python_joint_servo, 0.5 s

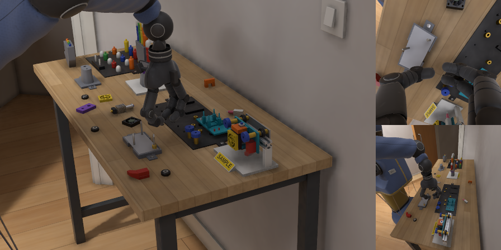R joints 133 33 -122 116 -69 28 129, 677 -159 58, 0 0 -100, 78 63 0, 14, tips 0 -19 158, 15 17 160, -15 17 160. Torso joints 404. Base. Camera 449 -1667 759, 17 89 -42, 98 -21 -5
arm.servo_j([2.314, 0.572, -2.131, 2.021, -1.201, 0.492, 2.256])
arm.gripper.move(0.014)
arm.move_thumb(0.000, -0.019, 0.158)
arm.move_index(0.015, 0.017, 0.160)
arm.move_middle(-0.015, 0.017, 0.160)
torso.move(0.404)
base.move(0.000, 0.000, 0.000)

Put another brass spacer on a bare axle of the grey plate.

arm.servo_j([2.215, 0.397, -2.091, 1.796, -1.198, 0.509, 2.527])
arm.gripper.move(0.013)
arm.move_thumb(0.000, -0.020, 0.159)
